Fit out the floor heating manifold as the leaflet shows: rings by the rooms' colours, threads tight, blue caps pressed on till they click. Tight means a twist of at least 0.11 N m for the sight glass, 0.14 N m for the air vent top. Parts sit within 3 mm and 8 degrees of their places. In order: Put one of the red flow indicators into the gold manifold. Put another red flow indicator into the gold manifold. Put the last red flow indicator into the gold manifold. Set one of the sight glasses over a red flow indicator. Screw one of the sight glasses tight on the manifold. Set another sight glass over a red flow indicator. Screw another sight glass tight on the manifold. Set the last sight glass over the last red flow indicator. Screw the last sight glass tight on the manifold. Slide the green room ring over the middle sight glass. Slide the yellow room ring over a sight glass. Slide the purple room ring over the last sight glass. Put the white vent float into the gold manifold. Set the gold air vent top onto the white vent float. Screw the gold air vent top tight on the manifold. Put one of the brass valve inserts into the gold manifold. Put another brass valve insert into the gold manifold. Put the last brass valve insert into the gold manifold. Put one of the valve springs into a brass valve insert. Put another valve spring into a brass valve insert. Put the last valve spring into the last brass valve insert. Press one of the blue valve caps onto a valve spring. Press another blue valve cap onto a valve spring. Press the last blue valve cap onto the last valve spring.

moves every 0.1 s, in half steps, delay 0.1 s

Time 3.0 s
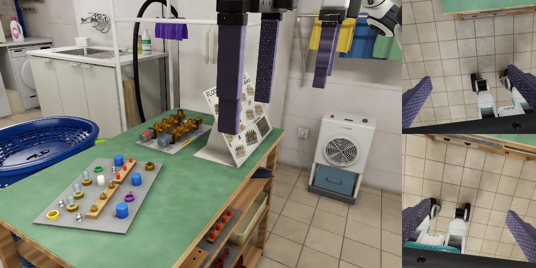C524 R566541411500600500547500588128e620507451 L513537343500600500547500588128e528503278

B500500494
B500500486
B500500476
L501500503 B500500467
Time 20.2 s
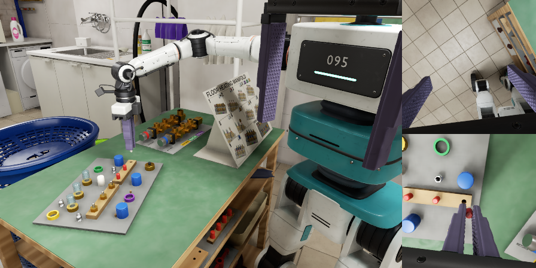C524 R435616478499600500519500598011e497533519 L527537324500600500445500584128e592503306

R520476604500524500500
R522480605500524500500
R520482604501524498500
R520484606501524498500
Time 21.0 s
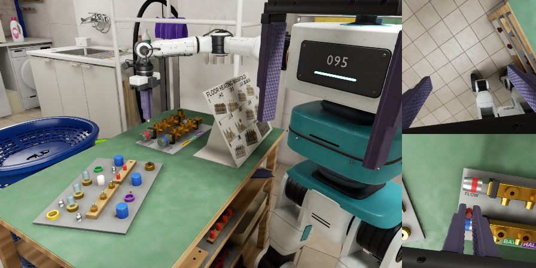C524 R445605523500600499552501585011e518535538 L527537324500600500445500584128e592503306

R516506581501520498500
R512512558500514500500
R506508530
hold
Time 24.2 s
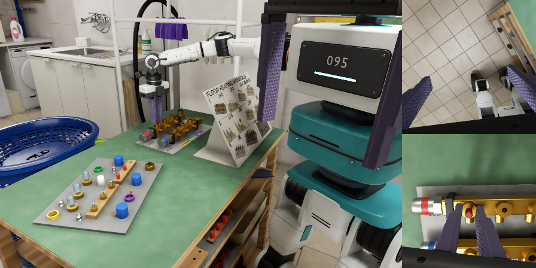C524 R449620542500600500565500576022e522536539 L527537324500600500445500584128e592503306

R496460477500496500500
R487470437500486500500
R482484407500480500500
R483494399500478500500
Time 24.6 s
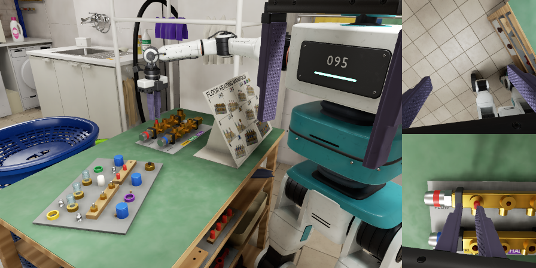C524 R447613536500600499561501579022e522536539 L527537324500600500445500584128e592503306

R483500399500476500500
R481502399500476500500
R481502399500476500500
R481504399498476499500
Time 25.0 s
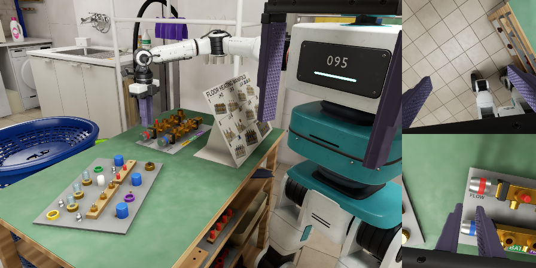C524 R443612514500600500546500589022e514534535 L527537324500600500445500584128e592503306

R481506399498476499500
R481506399500478500500e451488456 Le500500500
R483508399500478500500e451486449
R480508400498478499500
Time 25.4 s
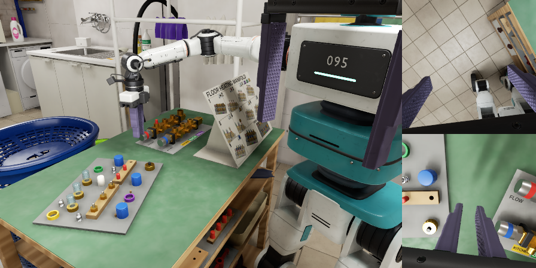C524 R439613491500600500529500596022e503533526 L527537324500600500445500584128e592503306

R482512401498478499500
R481514403499476502500
R485518415499480502500
R489522438500486500500
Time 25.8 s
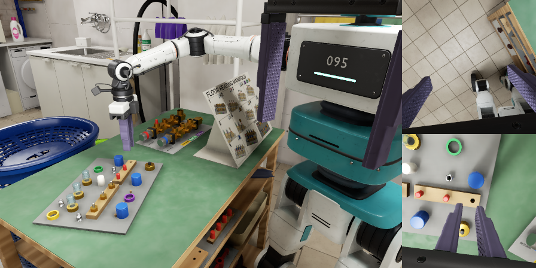C524 R434616469500600500512500599022e493531513 L527537324500600500445500584128e592503306

R493518463498492499500
R497508484
R501502498499498502500
hold
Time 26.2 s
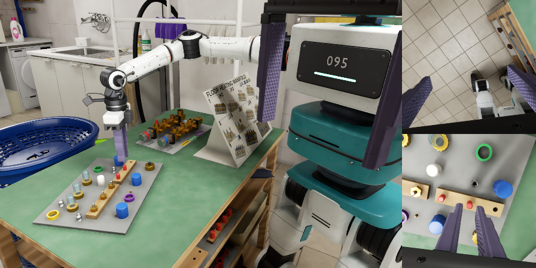C524 R432619460501600500505500600022e488532505 L527537324500600500445500584128e592503306

hold
R499512504
R499526504
R499536502
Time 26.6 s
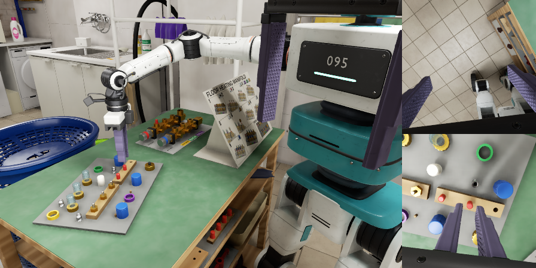C524 R432620460500600500504500600022e489533506 L527537324500600500445500584128e592503306

R500538500
R500532500
R500522500
R500512500
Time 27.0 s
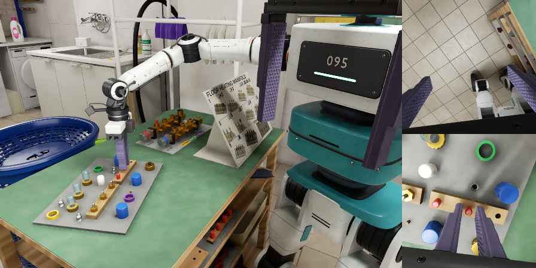C524 R432628460500600500504500600022e488536504 L527537324500600500445500584128e592503306

hold
hold
hold
R500500500500502500486
hold
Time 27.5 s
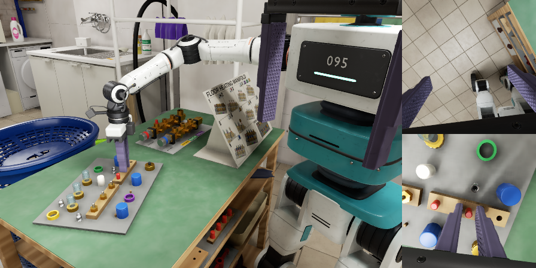C524 R432630460500600500504500600022e488536504 L527537324500600500445500584128e592503306

hold
hold
hold
hold
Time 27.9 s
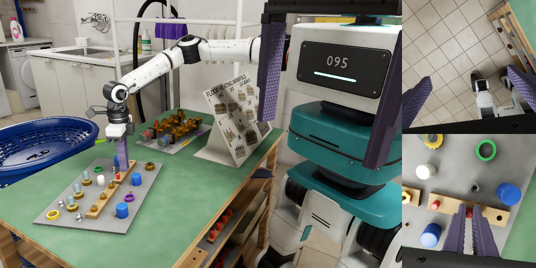C524 R432630460500600500505500600011e488536504 L527537324500600500445500584128e592503306

R500486500
R500464500
R502444507e506476517
R505430521500504500500e515472527
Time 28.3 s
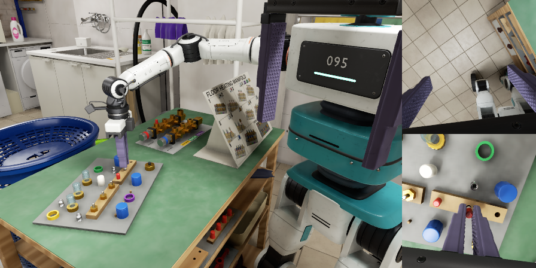C524 R432624460500600500505500600011e488535505 L527537324500600500445500584128e592503306

R511436545500510500500e524478543
R518460575501518498500
R522476594501522498500
R524484599500524500500
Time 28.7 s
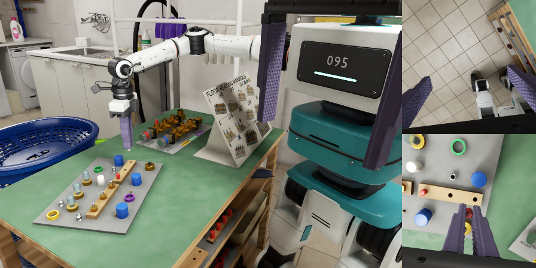C524 R436613473500600500515500599011e494530515 L527537324500600500445500584128e592503306

R524488599500524500500
R523490597501522498500
R523490598501522498500
R523490598500524500500
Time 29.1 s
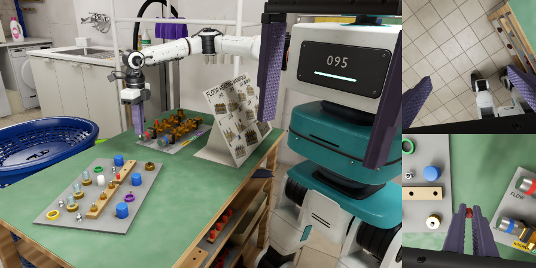C524 R441610495500600500532500595011e506532528 L527537324500600500445500584128e592503306

R524492599500524500500
R524494599501524498500
R524496599503524499500
R523498598502522501500e543516523
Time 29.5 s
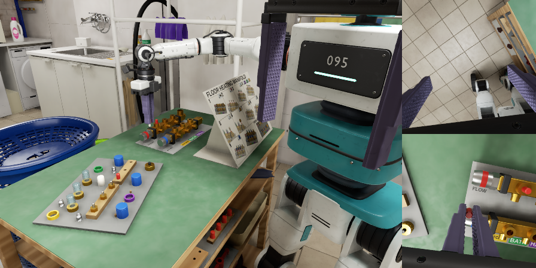C524 R447608517500600499549501587011e517535537 L527537324500600500445500584128e592503306

R524500601500522500500
R524502599500524500500
R524506599503524499500
R523510597503522499500
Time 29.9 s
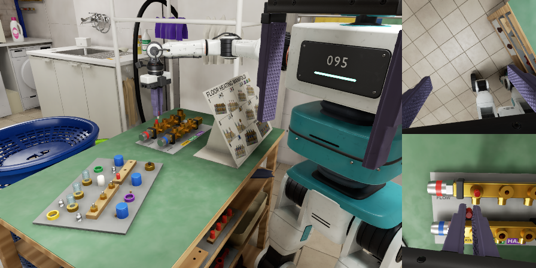C524 R452608539500600499564501577011e527538542 L527537324500600500445500584128e592503306

R518518582502518501500
R513528556502514501500e507508503
R508526531
R502512511500502500500
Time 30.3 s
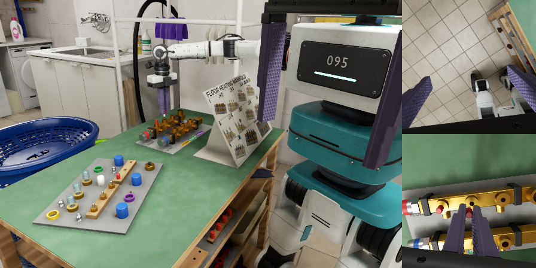C524 R456613554500600500573500568011e530539543 L527537324500600500445500584128e592503306

hold
hold
R500508500
R499516502
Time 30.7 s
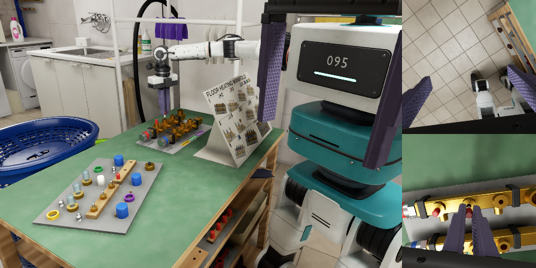C524 R456614555500600500573500568011e530539543 L527537324500600500445500584128e592503306

R499518502
R498518499
R500516500
R500514500
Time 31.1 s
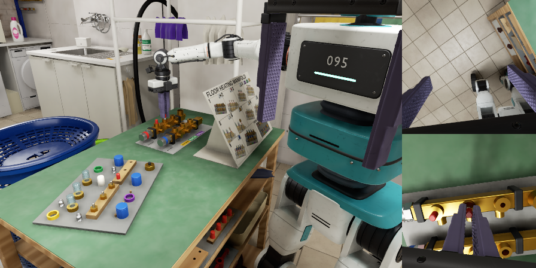C524 R456618555500600500573500568011e529539543 L527537324500600500445500584128e592503306

hold
hold
hold
R500500500500500500511
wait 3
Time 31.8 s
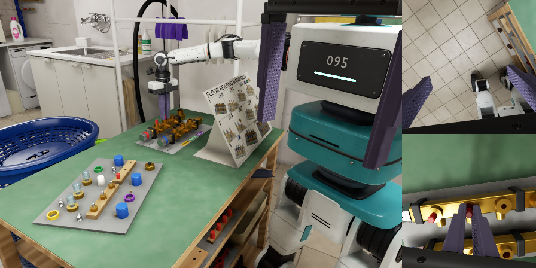C524 R456619555500600500573500568011e529539543 L527537324500600500445500584128e592503306

hold
hold
R499488497
R498466495
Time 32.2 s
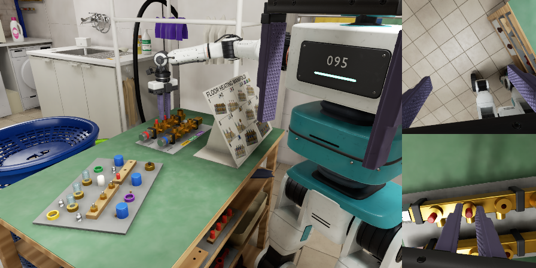C524 R456619555500600500573500568022e529539543 L527537324500600500445500584128e592503306

R495460473500494500500
R487472433500486500500
R478486406500482500500e481498493
R475494396501480498500e473500487
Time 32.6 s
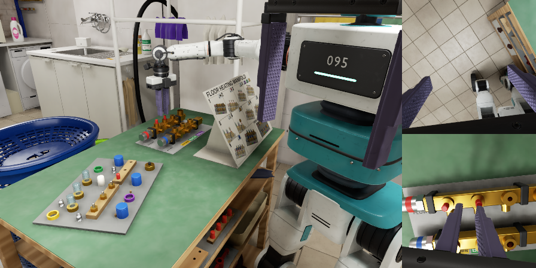C524 R455613548500600500570500572022e529538543 L527537324500600500445500584128e592503306

R477498397500480500500
R477500397500480500500
R478502395498478499500
R476502395498478499500
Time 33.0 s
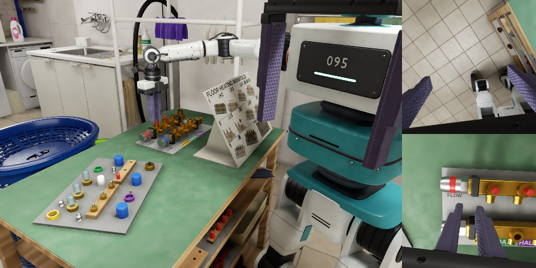C524 R449612525500600501558499581022e522537540 L527537324500600500445500584128e592503306

R477504397498480499500
R477504397498480499500
R478504395500480500500
R475504396499480502500
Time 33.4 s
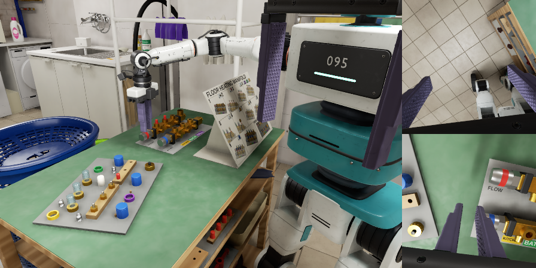C524 R444613502501600500544500590022e511534533 L527537324500600500445500584128e592503306

R475504396497480501500e448486446
R477506397498480499500e446480439
R475508396499478502500e448484435
R475508396499478502500e450494430
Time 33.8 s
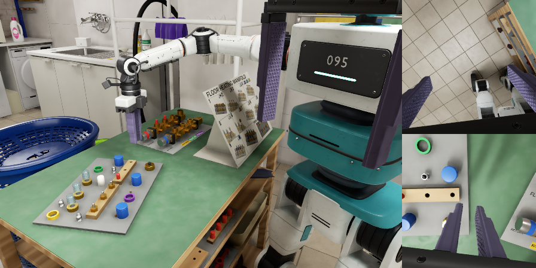C524 R438614479501600500530500595022e498531521 L527537324500600500445500584128e592503306

R479510398500480500500
R478512400500480500500
R480516413497484501500
R484520434497488501500
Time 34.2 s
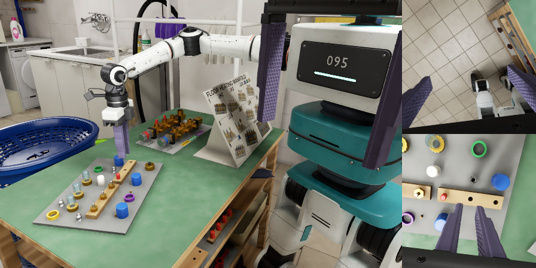C524 R433616456501600501514499599022e487530504 L527537324500600500445500584128e592503306

R490516460499492502500
hold
R499500497
hold
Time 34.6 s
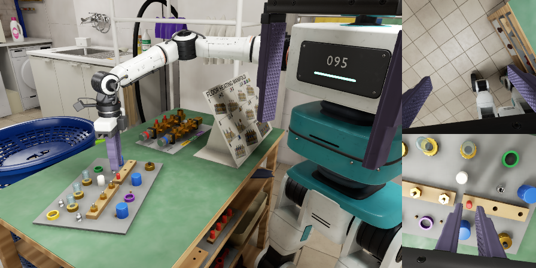C524 R430619446500600500507500600022e484532495 L527537324500600500445500584128e592503306

hold
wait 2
R499500502
hold
hold
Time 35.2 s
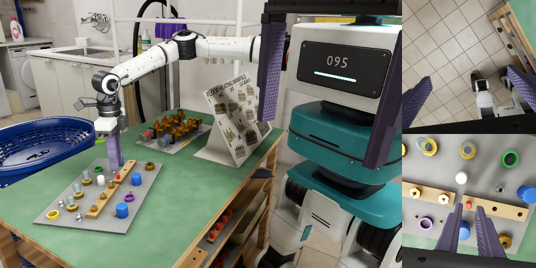C524 R430619447500600500508500600022e484532495 L527537324500600500445500584128e592503306

hold
R500514500
R500528500
R500536500
R500538500
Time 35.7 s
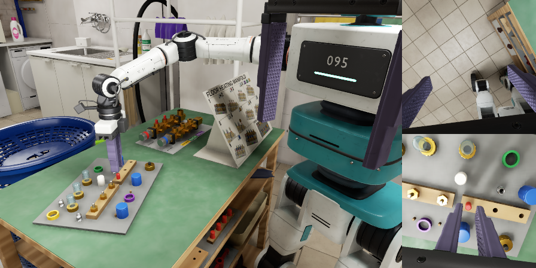C524 R430622447500600500508500600022e484533495 L527537324500600500445500584128e592503306

R502532501
R500522500
R500512500
hold
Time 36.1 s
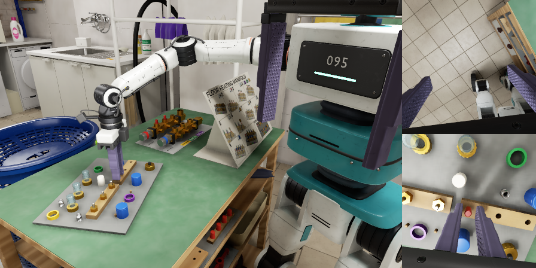C524 R430629447500600500508500600022e484536493 L527537324500600500445500584128e592503306

hold
R500500500500500500486
hold
hold
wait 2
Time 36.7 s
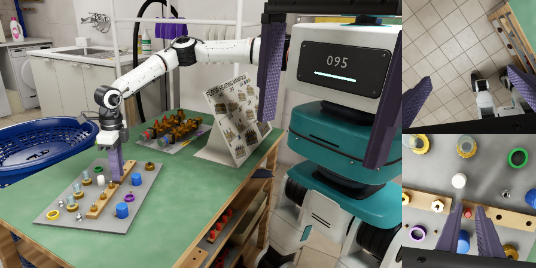C524 R430630447500600500508500600017e484536493 L527537324500600500445500584128e592503306

R500500500
R500496500
R500476500
R501452503
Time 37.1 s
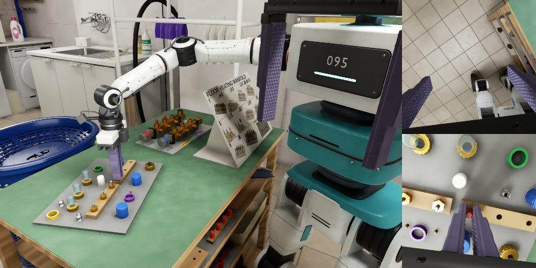C524 R430629447500600500508500600011e484536493 L527537324500600500445500584128e592503306

R504434517500504500500
R509430538501508498500
R518450567501514498500e526478561
R524472590501522498500e537486576
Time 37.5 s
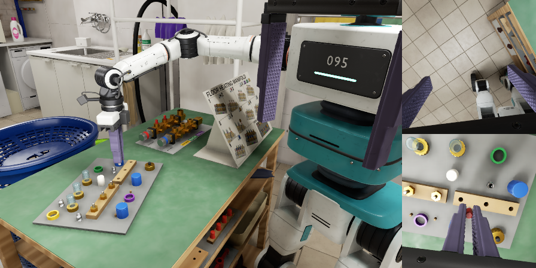C524 R432615453500600500512500599011e486531500 L527537324500600500445500584128e592503306

R526484600500524500500e546494582
R527488602500524500500
R527490602501524498500
R528490601501524498500
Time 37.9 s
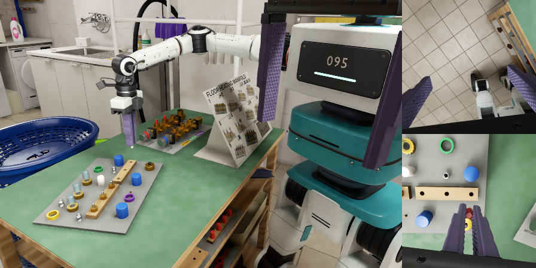C524 R438611475499600500530500595011e496529517 L527537324500600500445500584128e592503306

R528492601501524498500
R527492602501524498500
R526492602500522500500
R526494602500522500500
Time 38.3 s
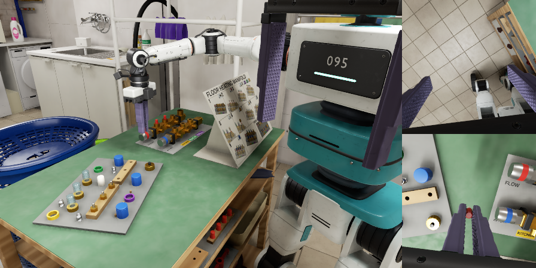C524 R444609497500600500547500588011e509533531 L527537324500600500445500584128e592503306

R527494602501524498500
R527496602503524499500
R527496602503524499500
R527498602500524500500e543516521
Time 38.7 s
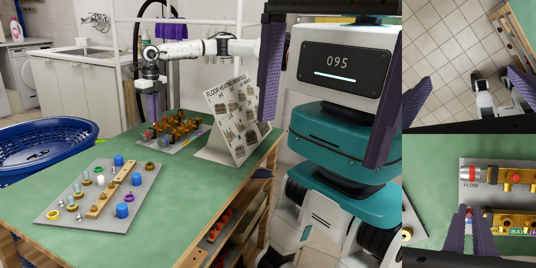C524 R451608520500600500562500578011e522537539 L527537324500600500445500584128e592503306

R527500602500524500500e539518517
R526500602502524501500e536514513
R526502602503524499500e531510509
R527504602501524498500
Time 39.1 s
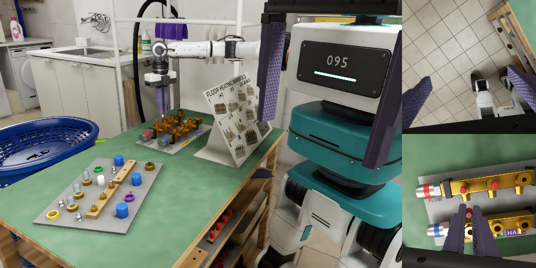C524 R457608543500600500576500565011e531540543 L527537324500600500445500584128e592503306

R526508600500524500500
R526514595502522501500
R519522574502516501500
R512526547502510501500
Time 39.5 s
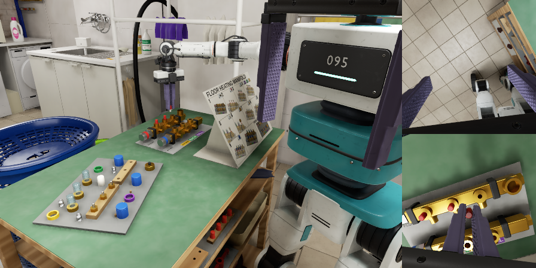C524 R463610564500600499586501551011e535541545 L527537324500600500445500584128e592503306

R504518523503506499500
hold
R500500500502500501500
R500500500
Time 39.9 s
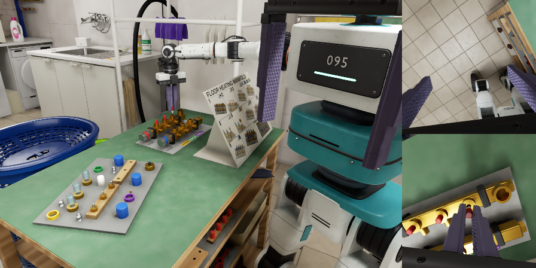C524 R464613568500600500588500548011e535541544 L527537324500600500445500584128e592503306

hold
hold
hold
R501500498
R501502498
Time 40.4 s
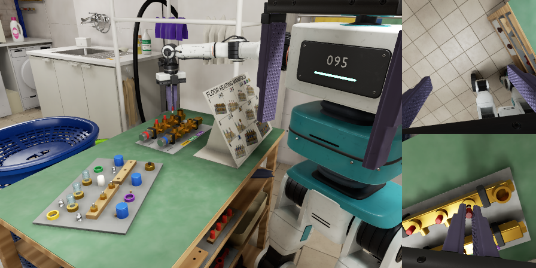C524 R464613568500600500588500548011e535541544 L527537324500600500445500584128e592503306

hold
R500500500
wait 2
R500508500e498508499
R500516500
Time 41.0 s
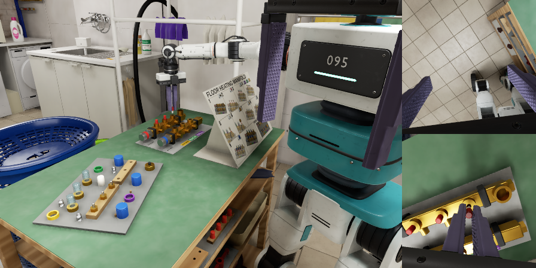C524 R464614568500600500588500548011e535541545 L527537324500600500445500584128e592503306

R501518498
R501518498
R500516500
R500514500
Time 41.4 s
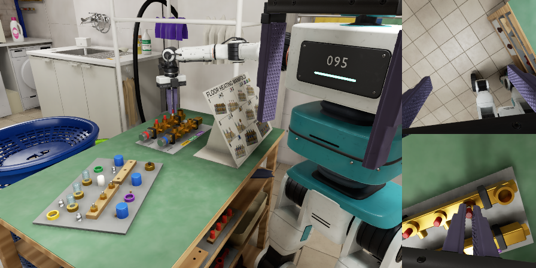C524 R464617568500600500588500548011e535542544 L527537324500600500445500584128e592503306

R500508500
hold
hold
R500500500500500500520
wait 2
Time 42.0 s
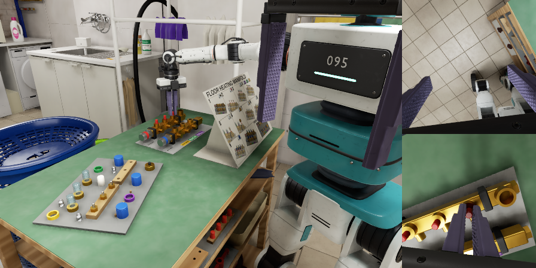C524 R464619568500600500588500548011e535542544 L527537324500600500445500584128e592503306

hold
hold
hold
R500496500
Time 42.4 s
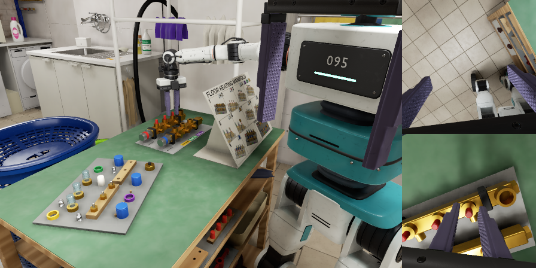C524 R464619568500600500588500548031e535542544 L527537324500600500445500584128e592503306

R498478495
R494462483500496500500
R482466451504488501500
R469480418506482502500e501502498
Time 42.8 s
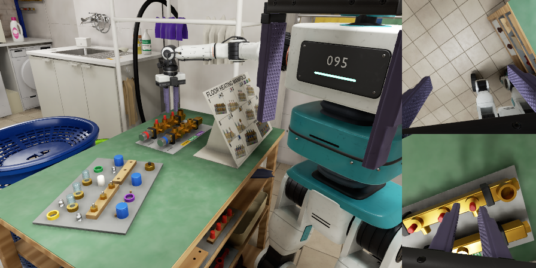C524 R463614565500600500586500550031e535541545 L527537324500600500445500584128e592503306

R465492401505478504500e491504496
R462496398505478504500e477494493
R464498399503478503500e469490491
R462498396503478503500e466492487
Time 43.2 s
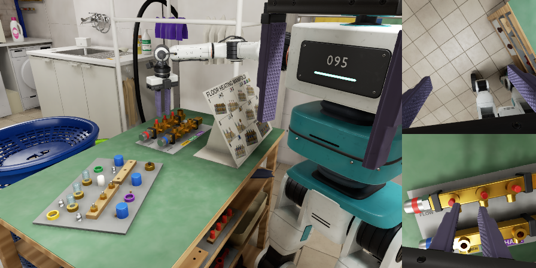C524 R455612543496600505577500564031e533541544 L527537324500600500445500584128e592503306

R462498396502478505500
R462500396502476505500
R464502397502476505500
R462502398504478506500
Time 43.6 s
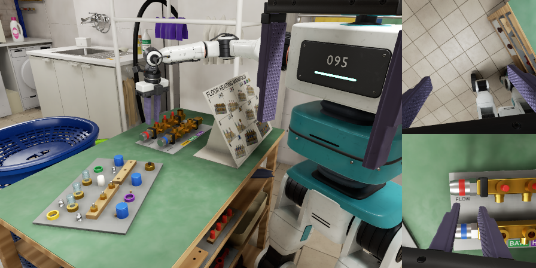C524 R446612521492599507564500576031e524538540 L527537324500600500445500584128e592503306

R462500398504478506500
R462500396502478505500
R462502396502478505500
R462502398502478507500
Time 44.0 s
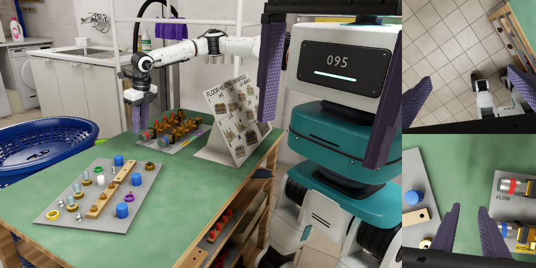C524 R438612498487599509551499586031e511534533 L527537324500600500445500584128e592503306

R462502398502478507500
R462502396500478506500e448482440
R462504396500476506500
R460500397502476507500
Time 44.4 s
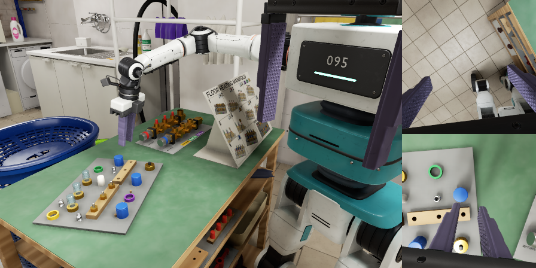C524 R429613475481598507535500594031e498530520 L527537324500600500445500584128e592503306

R462504396502478507500
R461504393502478507500
R462506396502478507500
R462504396499478508500
